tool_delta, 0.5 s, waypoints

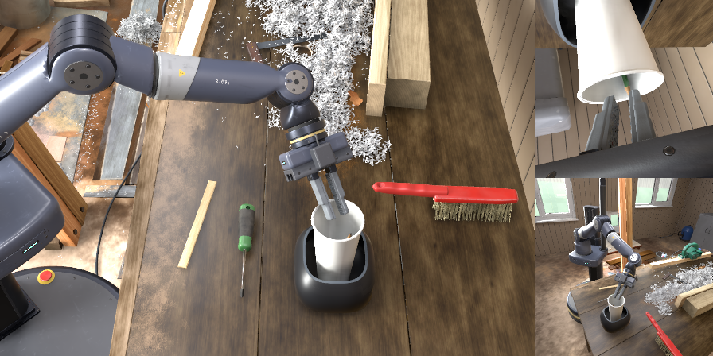R 90 966 735, 34 65 -68, 89 0 45, 14. Camera 1165, -2 77 64, 100 3 0

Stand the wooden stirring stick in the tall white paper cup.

R553480422512508510511
